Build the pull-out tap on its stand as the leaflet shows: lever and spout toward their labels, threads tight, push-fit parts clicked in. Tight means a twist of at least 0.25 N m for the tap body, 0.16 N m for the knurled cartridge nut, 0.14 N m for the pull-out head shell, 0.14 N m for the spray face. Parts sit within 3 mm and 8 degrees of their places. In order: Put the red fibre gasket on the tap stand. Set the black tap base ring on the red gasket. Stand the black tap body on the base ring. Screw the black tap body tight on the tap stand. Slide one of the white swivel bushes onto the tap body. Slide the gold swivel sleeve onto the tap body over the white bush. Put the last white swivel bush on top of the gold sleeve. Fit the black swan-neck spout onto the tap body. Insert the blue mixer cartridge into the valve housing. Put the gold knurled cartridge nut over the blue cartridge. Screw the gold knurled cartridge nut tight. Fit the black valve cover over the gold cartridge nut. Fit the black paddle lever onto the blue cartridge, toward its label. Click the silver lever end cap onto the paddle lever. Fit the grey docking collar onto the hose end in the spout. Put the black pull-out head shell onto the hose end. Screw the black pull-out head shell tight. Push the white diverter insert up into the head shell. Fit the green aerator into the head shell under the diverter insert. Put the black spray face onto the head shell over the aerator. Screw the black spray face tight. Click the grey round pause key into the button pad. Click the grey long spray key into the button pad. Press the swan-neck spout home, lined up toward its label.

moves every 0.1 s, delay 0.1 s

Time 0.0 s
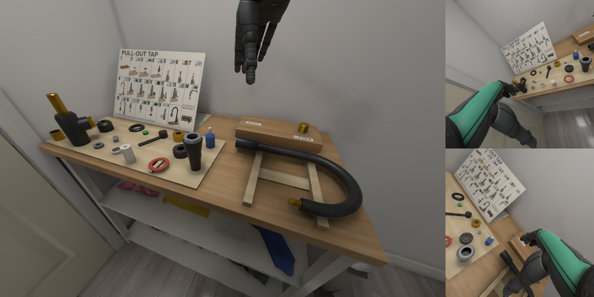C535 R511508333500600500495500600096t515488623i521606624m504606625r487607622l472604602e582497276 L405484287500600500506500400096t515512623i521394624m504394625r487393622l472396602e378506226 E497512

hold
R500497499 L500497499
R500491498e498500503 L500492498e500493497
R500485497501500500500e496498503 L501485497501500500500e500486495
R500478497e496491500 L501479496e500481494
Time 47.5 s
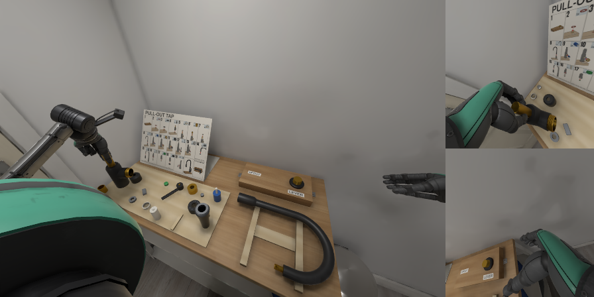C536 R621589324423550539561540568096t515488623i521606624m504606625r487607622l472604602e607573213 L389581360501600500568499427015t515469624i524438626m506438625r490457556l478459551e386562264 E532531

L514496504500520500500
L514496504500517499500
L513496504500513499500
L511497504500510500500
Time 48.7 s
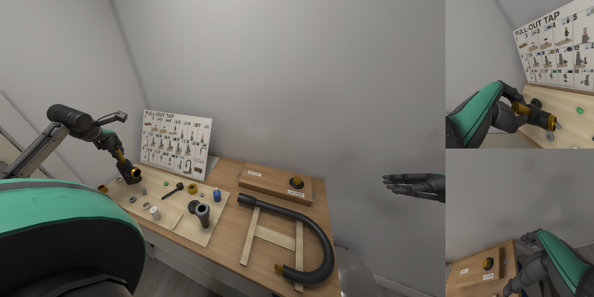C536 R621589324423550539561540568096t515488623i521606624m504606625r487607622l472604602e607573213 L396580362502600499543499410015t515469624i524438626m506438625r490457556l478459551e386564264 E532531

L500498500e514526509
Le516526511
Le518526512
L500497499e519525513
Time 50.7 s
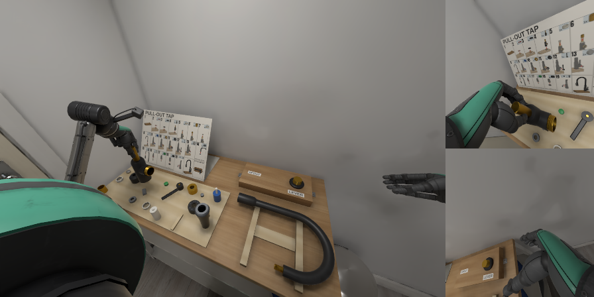C536 R621589324423550539561540568096t515488623i521606624m504606625r487607622l472604602e607573213 L413579364504600496536495407015t515469624i524438626m506438625r490457556l478459551e406585280 E532531

L553502505498507497500
L556501504498508497500
L556501503498508496500e505495516
L556500503499509496500e497487516
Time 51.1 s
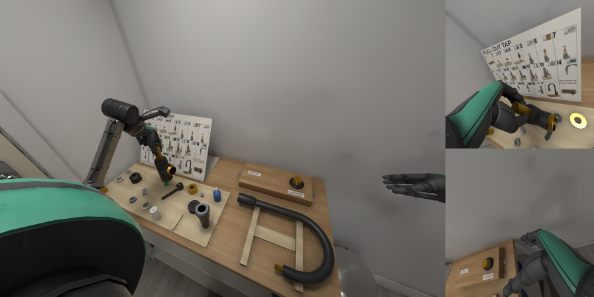C536 R621589324423550539561540568096t515488623i521606624m504606625r487607622l472604602e607573213 L435580366507600493526491404015t515469624i524438626m506438625r490457556l478459551e409585287 E532531

L556499502499509497500e496484518
L557498500500509497500e495480521
L557497499500509497500e501482523
L557497498500509497500e510488525
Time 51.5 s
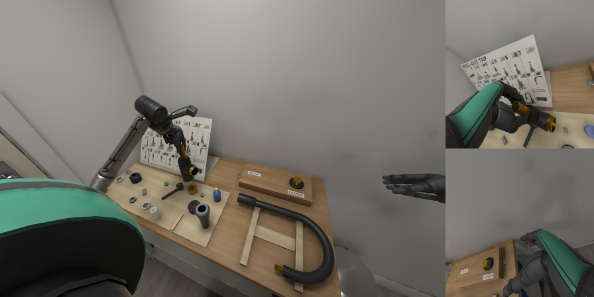C536 R621590324423550539561540568096t515488623i521606624m504606625r487607622l472604602e607573213 L461581367509599491511490401015t515469624i524438626m506438625r490457556l478459551e408577297 E532531

L557496498500509497500
L557496497501509498500
L557495497501509499500
L557495496502509499500
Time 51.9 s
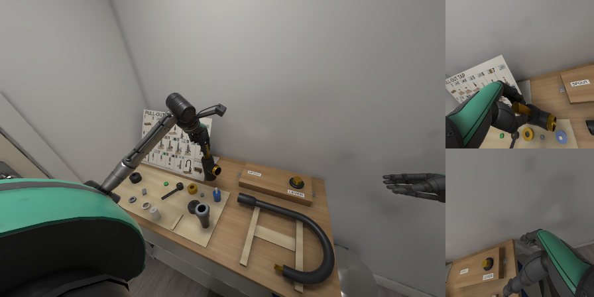C536 R621589324423550539561540568096t515488623i521606624m504606625r487607622l472604602e607573213 L485580366509599490498490401015t515469624i524438626m506438625r490457556l478459551e418574307 E532531

L557495495502509500500
L558495494503509500500
L558495493503509500500
L557495493503509501500i497517493m500511495
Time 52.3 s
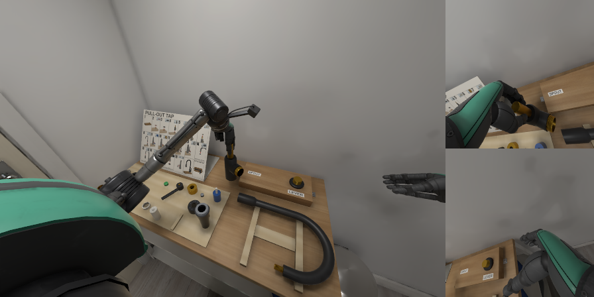C536 R621589324423550539561540568096t515488623i521606624m504606625r487607622l472604602e607573213 L509579364507599492486493401015t515469624i524438626m506438625r490457556l478459551e435575315 E532531

L557494492503509501500
L557493492503509501500
L556493492503508501500
L556493493503508501500
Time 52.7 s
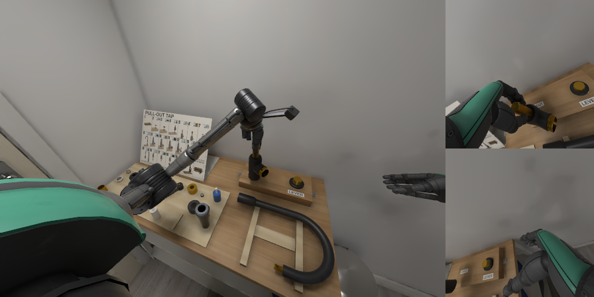C536 R621589324423550539561540568096t515488623i521606624m504606625r487607622l472604602e607573213 L529578361504600495475496403015t515469624i524439626m506438625r490457556l478459551e449574319 E532531

L556493493502508501500
L553493494502508501500
L549493494502507500500
L544494495502506500500
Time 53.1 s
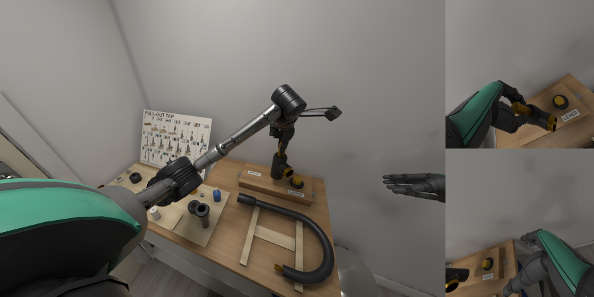C536 R621589324423550539561540568096t515488623i521606624m504606625r487607622l472604602e607573213 L554575359501600498463498407015t515469624i524439626m506438625r490457556l478459551e472568320 E532531

L539496495501506499500
L533500496501505499500e519487499
L526505497501504499500e511486501
L517508499e506492500
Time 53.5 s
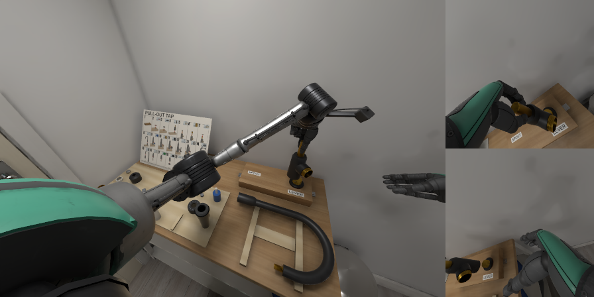C536 R621589324423550539561540568096t515488623i521606624m504606625r487607622l472604602e607573213 L569576357500600500456500410015t515469624i524439625m506438625r490457556l478459551e481563319 E532531

L509509499500501499500e503500498
L503507499e500503499
hold
hold
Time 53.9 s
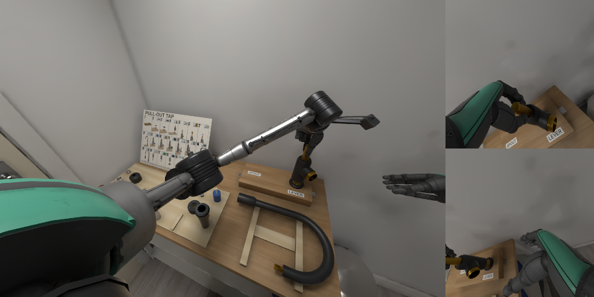C536 R621590324423550539561540568096t515488623i521606624m504606625r487607622l472604602e607573213 L572580357501600500455500411015t515469624i524439625m506438625r490457556l478459551e482563318 E532531

hold
L499498499
hold
hold
L499497499
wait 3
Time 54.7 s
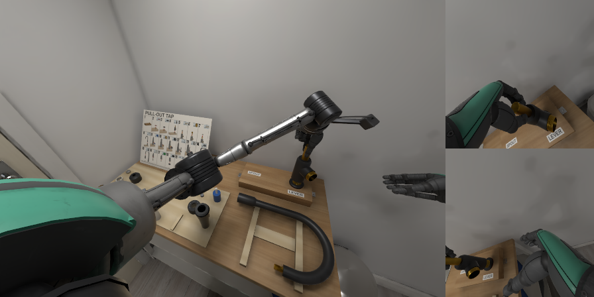C536 R621590324423550539561540568096t515488623i521606624m504606625r487607622l472604602e607573213 L572579357501600499455500410015t515469624i524439625m506438625r490457556l478459551e482563318 E532531

L500499500500499500500
L500500500500498499500
L500500499500497499500
hold
hold
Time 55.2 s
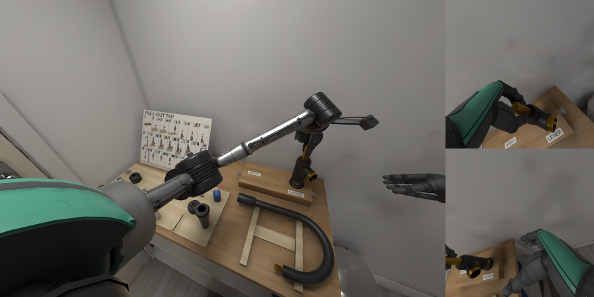C536 R621590324423550539561540568096t515488623i521606624m504606625r487607622l472604602e607573213 L572580357502600499458500409015t515469624i524439625m506438625r490457556l478459551e482563318 E532531

L499498500
hold
hold
L500498500
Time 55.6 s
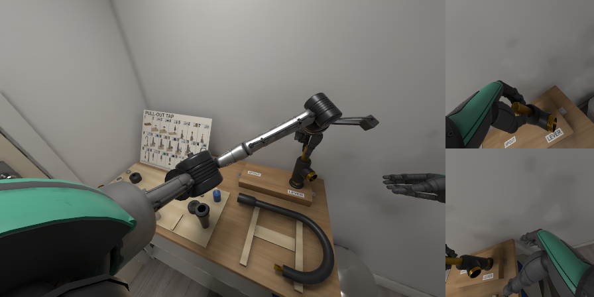C536 R621590324423550539561540568096t515488623i521606624m504606625r487607622l472604602e607573213 L572580357502600499458500409015t515469624i524439625m506438625r490457556l478459551e482563318 E532531

L501499500
L501500500
L500501499
L499502499
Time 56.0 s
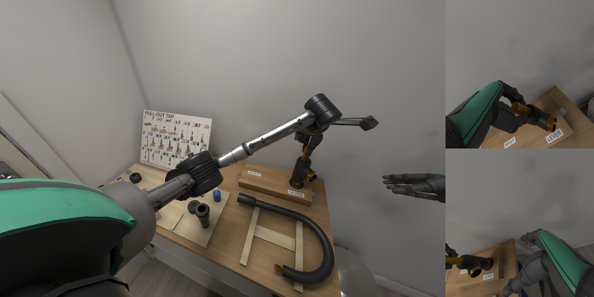C536 R621590324423550539561540568096t515488623i521606624m504606625r487607622l472604602e607573213 L572581358502600499458500409015t515469624i524439625m506438625r490457556l478459551e482563318 E532531

L499502500
L499502500
L499503499
L500504499
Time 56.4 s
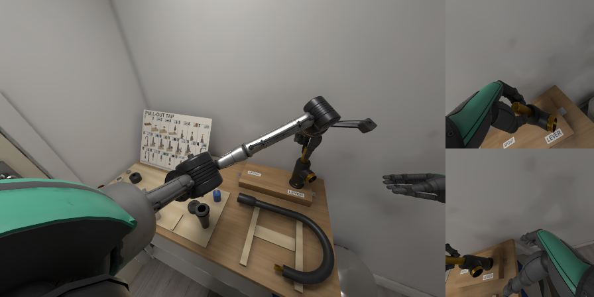C536 R621590324423550539561540568096t515488623i521606624m504606625r487607622l472604602e607573213 L572583358502600499458500409015t515469624i524439625m506438625r490457556l478459551e482564318 E532531

L500503499
hold
Lt505473489
hold
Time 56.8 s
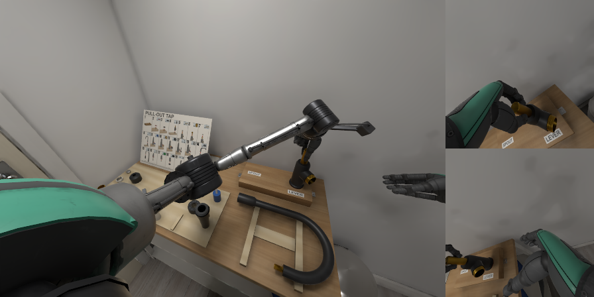C536 R621589324423550539561540568096t515488623i521606624m504606625r487607622l472604602e607573213 L572584358502600499458500409015t515469624i524439625m506439625r490457556l478459551e481565318 E532531

hold
L500500500500514500500
L500500500500529500500
L500500500500542500500
L500500500500549500500
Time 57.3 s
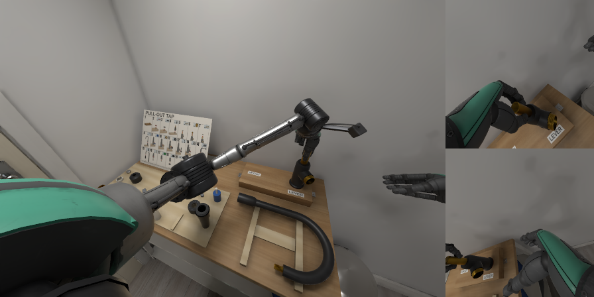C536 R621589324423550539561540568096t515488623i521606624m504606625r487607622l472604602e607573213 L572584358501600499429500429015t516469624i524439625m506439625r490457556l478459551e477565319 E532531

L501500500500552500500t502474489
L501500500500553500500
L501500500500554500500
L501500500500552500500
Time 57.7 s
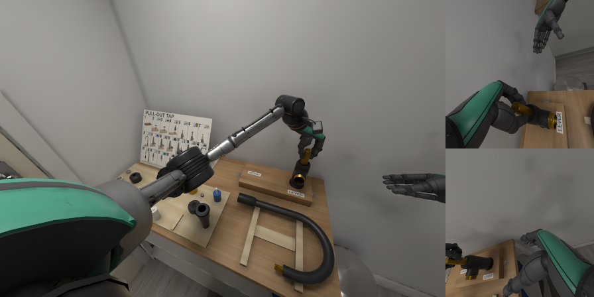C536 R621589324423550539561540568096t515488623i521606624m504606625r487607622l472604602e607573213 L572584358500600498401500488015t516469624i524439625m506439624r490457556l478459551e476562321 E532531

L501500500500545500500
L501500500500537500500
L501500499500523500500
hold
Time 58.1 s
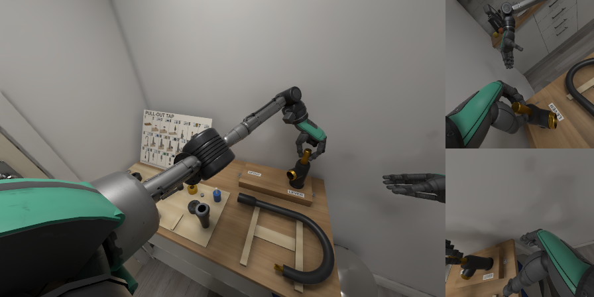C536 R621589324423550539561540568096t515488623i521606624m504606625r487607622l472604602e607573213 L572584358500600498412501548015t517470624i524439625m506440624r490457556l478459551e492546319 E532531

L500500500500502500500t501473490m500508496
L500500500
hold
L500501499t500477492i497514495m500507497
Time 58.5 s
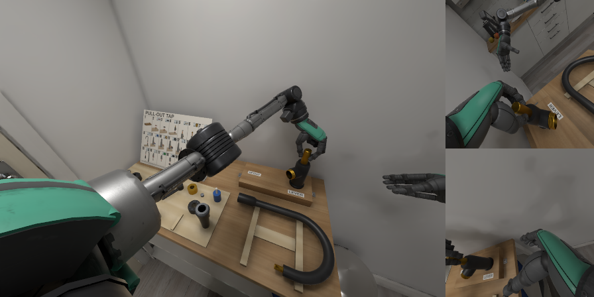C536 R621589324423550539561540568096t515488623i521606624m504606625r487607622l472604602e607573213 L572584358500600498413501549015t517470624i524439625m506440624r490457556l478459551e493545318 E532531

Lt500490497i499506498m500503499
Lt501500500i500499500m500499500
Lt500501500
Lt500501500i500498500m500498500
L500501500t500501500i500498500m500497500
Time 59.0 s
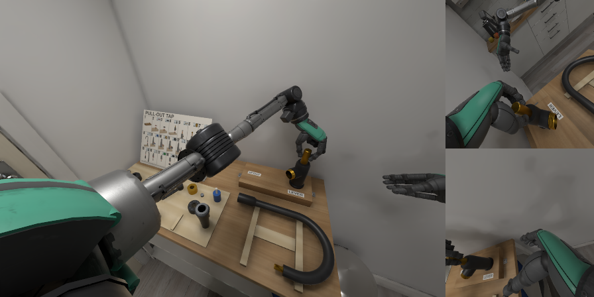C536 R621589324423550539561540568096t515488623i521606624m504606625r487607622l472604602e607573213 L572584357500600498413501549019t517472624i524437625m506439624r490457556l478459551e492546318 E532531

Lt500503500i500495500m500495500
Lt499510500i500490500m500490501r500500503l500501501
Lt499511500i500489500m500489501r500502506l501502505
L500499500t499507500m500492500r500504505l501501504
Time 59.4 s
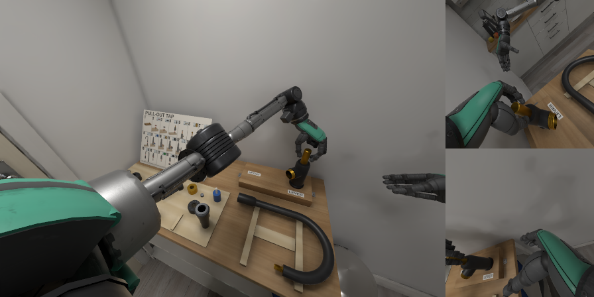C536 R621589324423550539561540568096t515488623i521606624m504606625r487607622l472604602e607573213 L572585357499600498413501549029t516476624i524432625m506432625r490457557l478459551e493546318 E532531

Lr500502505l500501503
Lm500498500r500501504l500500502
Lr500499503
Lr500500502l501500502
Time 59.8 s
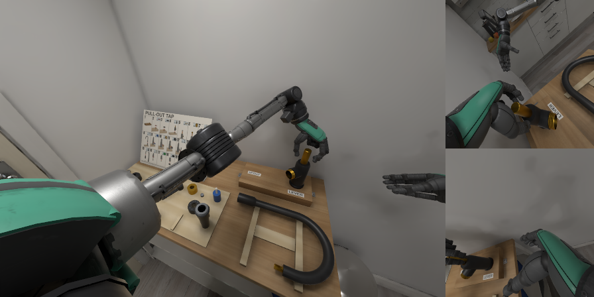C536 R621589324423550539561540568096t515488623i521606624m504606625r487607622l472604602e607573213 L573585358500600498413501549044t515483624i524424625m506424625r490460564l478461556e493546318 E532531

L500498500t500499500
L500494500l500500502
L500490500l500500502
L500486500
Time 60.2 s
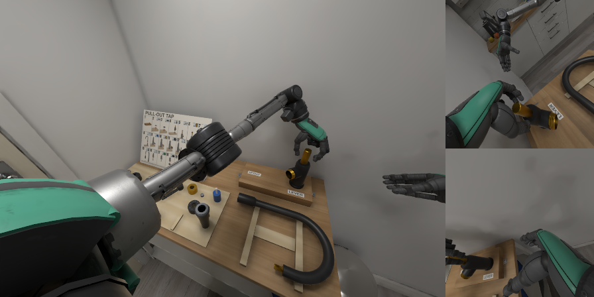C536 R621589324423550539561540568096t515488623i521606624m504606625r487607622l472604602e607573213 L573583358500600498413501549044t515483624i524424625m506424625r490460566l479461558e493545318 E532531

L500483499
L500482499
L499481500
L499482500
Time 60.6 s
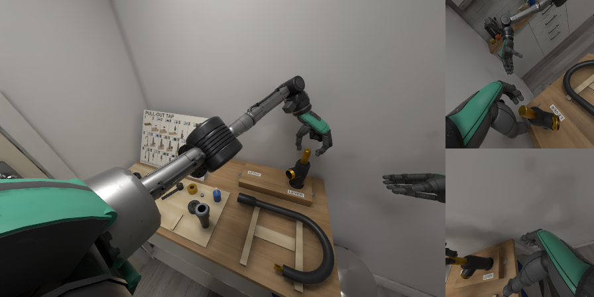C536 R621589324423550539561540568096t515488623i521606624m504606625r487607622l472604602e607573213 L573576358500600498413501549044t515483624i524424625m506424625r490460566l479461559e493542318 E532531

L500484500
L500489500
hold
hold
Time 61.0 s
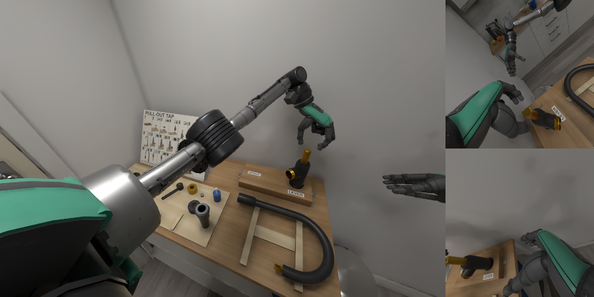C536 R621589324423550539561540568096t515488623i521606624m504606625r487607622l472604602e607573213 L572571358500600498413501549044t515483624i524424625m506424625r490460566l479461559e494538318 E532531

hold
hold
hold
L501500500
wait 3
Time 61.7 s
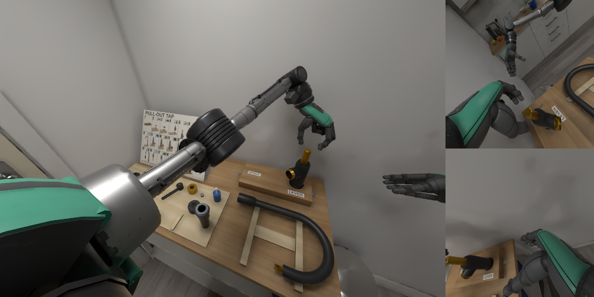C536 R621589324423550539561540568096t515488623i521606624m504606625r487607622l472604602e607573213 L573571358499600498413501549044t515483624i524424625m506424625r490460566l479461559e494538318 E532531

Lt502499500i500498500
Lt523487499i500488500m501491502r500501503
Lt546466489i502461492m500471503r499495528l500501510
Lt549447472i502448482m499441490r494459553l494485536
Lt525437458i502451474m498440478r493413538l484444541
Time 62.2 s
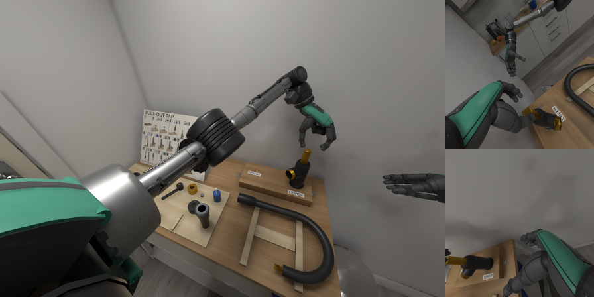C536 R621589324423550539561540568096t515488623i521606624m504606625r487607622l472604602e607573213 L573571358499600498413501549045t542469623i524406625m506411628r491462575l479462562e494538318 E532531

Lt494445460m498459477r492404499l480420513
Lt485468477i501489489m499483486r498439477l487440491
Lt489488492m500494493r500478483l495472483
Lt493497500i500498498r501494494l500491491
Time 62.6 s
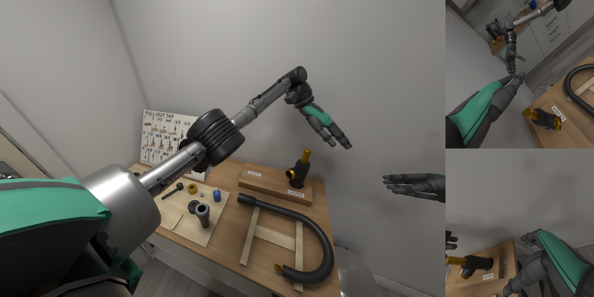C536 R621589324423550539561540568096t515488623i521606624m504606625r487607622l472604602e607573213 L573571358499600498413501549031t562400576i527358599m504349605r481361604l460387594e494538318 E532531

L499499499500497500500t496498500l501495495
L498499496500491499500
L496499493500484499500i500498497
L493499490499477498500t501500500i500498497
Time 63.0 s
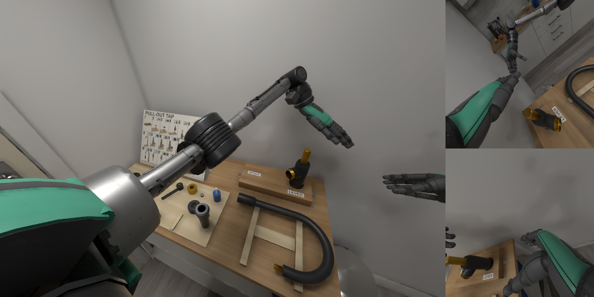C536 R621589324423550539561540568096t515488623i521606624m504606625r487607622l472604602e607573213 L572571357500600498410501545029t556396575i527357598m504347602r482355598l460377585e491542320 E532531

L492499487497471497500i500498498e460537509
L492499484496466495500
L493498483494462494500t501500500
L494497484492459494500t499499500i500499498
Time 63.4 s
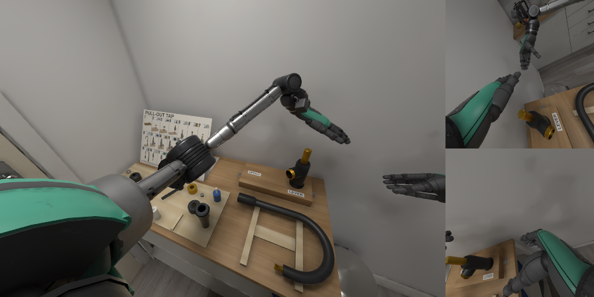C536 R621589324423550539561540568096t515488623i521606624m504606625r487607622l472604602e607573213 L570571352505600496400505506030t557397575i527356597m505347602r482355598l460377585e475558323 E532531

L495497486491457493500i500500499
L498498487491457491500i500501501
L500500488491457489500
L501501490492458486500
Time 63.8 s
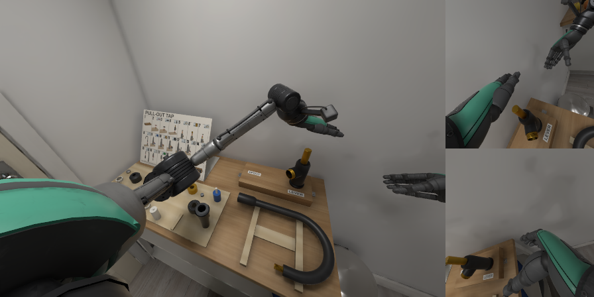C536 R621589324423550539561540568096t515488623i521606624m504606625r487607622l472604602e607573213 L568570347520598492416512447030t555396574i527356596m505347602r482355598l460377585e466568321 E532531

L502502490494459483500
L502503490496462478500
L503505489497465473500
L502508489498469468500
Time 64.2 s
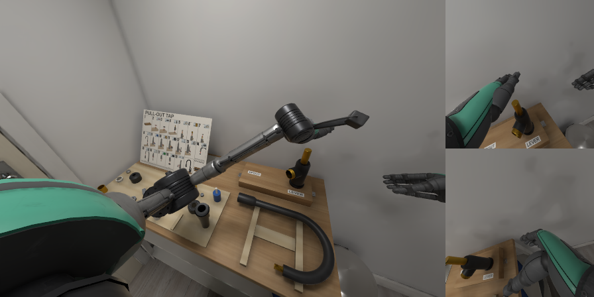C536 R621589324423550539561540568096t515488623i521606624m504606625r487607622l472604602e607573213 L570571343550586505472522407029t555396574i527357597m505347602r482355598l460377585e465582312 E532531

L501510491499474464500
L500512494498482461500e482534461
L500513497497490460500e477528462
L499513500495498462500e475522467
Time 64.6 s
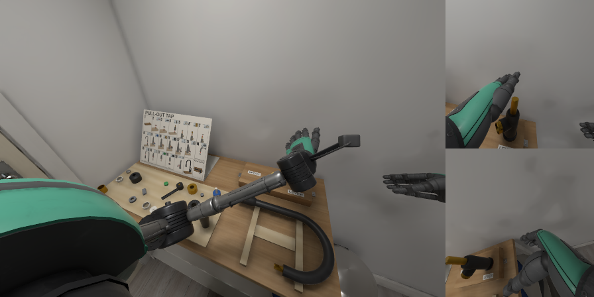C536 R621589324423550539561540568096t515488623i521606624m504606625r487607622l472604602e607573213 L571573341582551525516522404029t555396574i527357597m505347602r482355598l460377585e458596296 E532531

L499512502494504466500e478517471
L500511503493507471500e484512477
L504509501493508477500
L509506497495507484500
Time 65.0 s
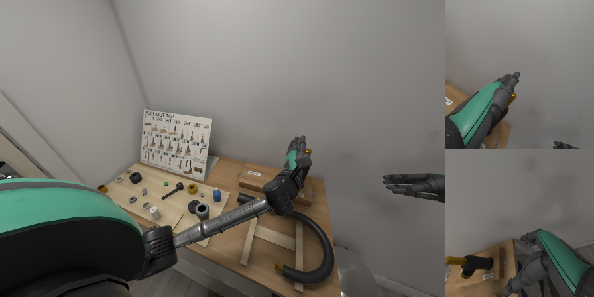C536 R621589324423550539561540568096t515488623i521606624m504606625r487607622l472604602e607573213 L571576341597515519518507402029t555396574i527357597m505347602r482355598l460377585e452601288 E532531

L511503495497505490500
L508501496
L503500498
hold
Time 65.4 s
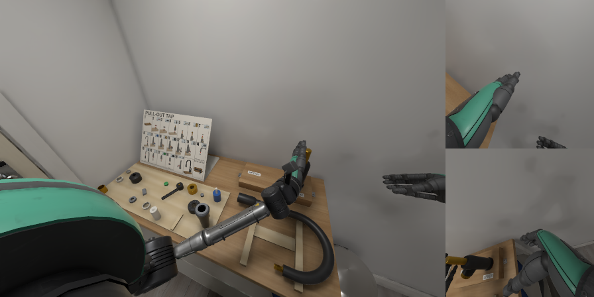C536 R621589324423550539561540568096t515488623i521606624m504606625r487607622l472604602e607573213 L575577340599499511511500401029t555396574i527357597m505347602r482355598l460377585e454603283 E532531

hold
L505499497499500500500
L511499494
L513499494
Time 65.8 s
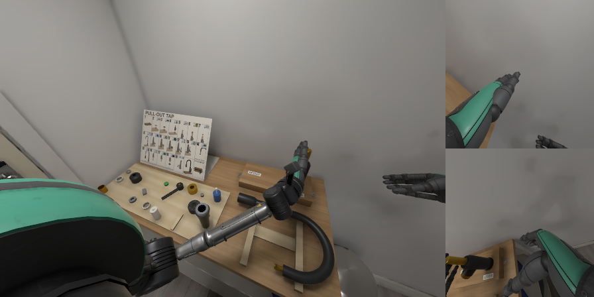C536 R621589324423550539561540568096t515488623i521606624m504606625r487607622l472604602e607573213 L577577339599499511511499401029t555396574i527357597m505347602r482355598l460377585e456603282 E532531

L512499497
L512499503m500501501
L513499510m500501502e509495511
L514500515r500504505
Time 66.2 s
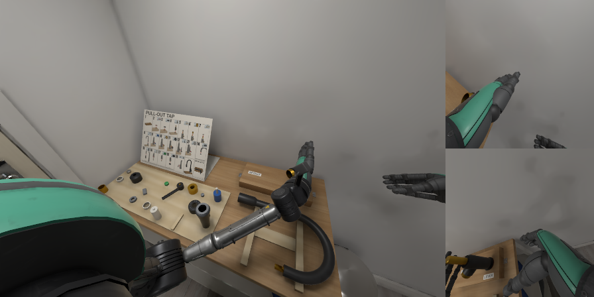C536 R621589324423550539561540568096t515488623i521606624m504606625r487607622l472604602e607573214 L581577339599500514514499401030t555396574i527357597m504345600r482352594l460376584e460603282 E532531

L515500518m500502503r500504505
L516500517r501504505l500503504
L515499515l500504505
L515499513l500504505
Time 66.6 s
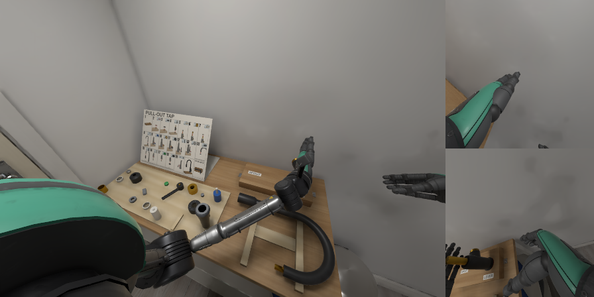C536 R621589324423550539561540568096t515488623i521606624m504606625r487607622l472604602e607573213 L584577347599501514514499401030t555396574i527357597m504346602r482355598l460374581e464601286 E532531

L514499512l500505506
L508499510l501505505
L501499507r500501501l501504505
L496499505m500500499l501504504e491497508
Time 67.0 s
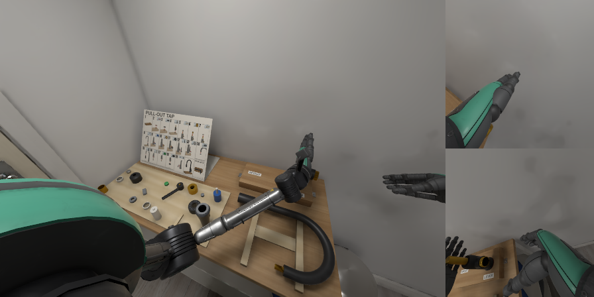C536 R621589324423550539561540568096t515488623i521606624m504606625r487607622l472604602e607573213 L586577352599500513513499401029t555396574i527357597m504347603r483357600l460378586e467599289 E532531

L491499504m500499499r500499499l500502502e488498507
L489499498r500498498l500501501e488502501
L488500490r500498498l499497498
L490499485l500497497
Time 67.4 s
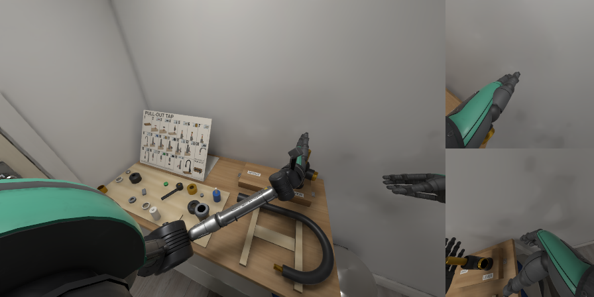C536 R621590324423550539561540568096t515488623i521606624m504606625r487607622l472604602e607573213 L582577352599499512512499401030t555396574i527357597m504346602r483356598l461380589e462599291 E532531

L491499484l500498497
L491499484
L493500484l500501501
L500500487l499498497
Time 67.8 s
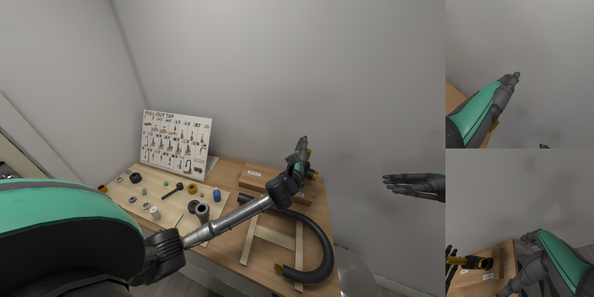C536 R621589324423550539561540568096t515488623i521606624m504606625r487607622l472604602e607573213 L578577345599499512512499401030t555396574i527357597m504346602r483355598l461380589e457602286 E532531

L508499490
L513499493500501500500l499497496
L514499495l500499498e510498501
L514499501l500501500e511496505
